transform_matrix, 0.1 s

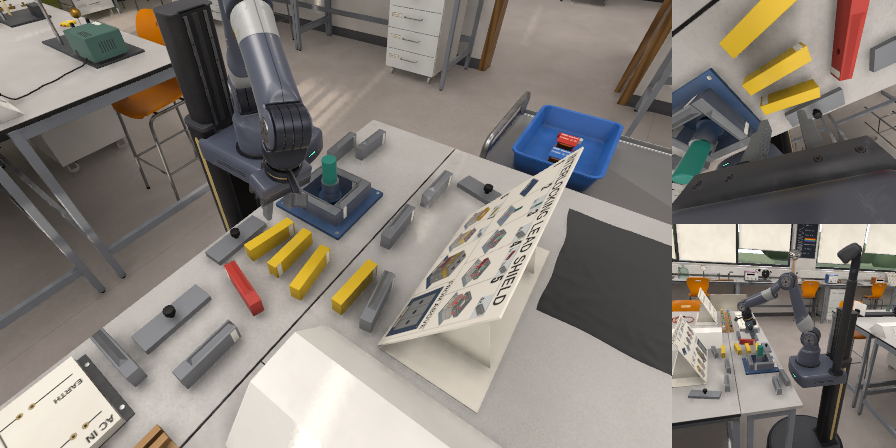R 377 -244 127, -29 1 -96, -17 -98 5, 40. Base. Camera 820 -595 644, -44 54 -72, 79 61 -3
matrix: 0.942 -0.172 -0.289 0.377 -0.178 -0.984 0.006 -0.244 -0.285 0.046 -0.957 0.127; gripper: 0.040
base: 0.000 0.000 0.000

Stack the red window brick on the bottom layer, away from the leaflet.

matrix: 0.963 -0.211 -0.170 0.385 -0.215 -0.977 0.000 -0.303 -0.166 0.037 -0.985 0.109
